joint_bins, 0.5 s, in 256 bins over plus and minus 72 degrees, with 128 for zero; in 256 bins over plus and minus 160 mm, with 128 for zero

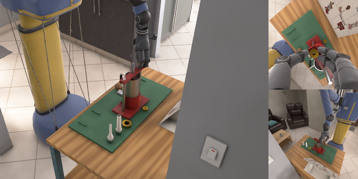R joints 120 14 -145 93 -42 26 -157, 854 -126 1138, 1 1 -100, 80 -60 1, 28, tips 0 -26 176, 15 24 178, -15 25 178. Torso joints 894. Base. Camera 1561 -1261 2030, -42 65 -63, 82 58 5

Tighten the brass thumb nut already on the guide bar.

120 134 144 125 109 121 205 10 128 139 124 128 119 125 128 120 126 128 128 128 128
